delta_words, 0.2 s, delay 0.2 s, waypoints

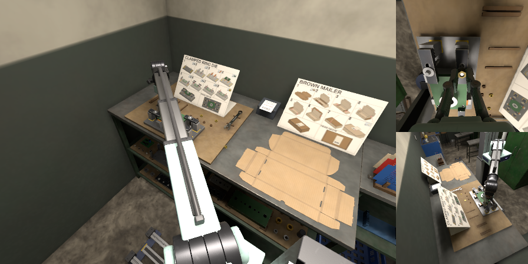R -209 666 941, 0 100 0, 53 0 85, 16. Base. Camera 792, 0 70 72, 100 0 0

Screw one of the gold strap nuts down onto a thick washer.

R up 1 cw 27 open 10
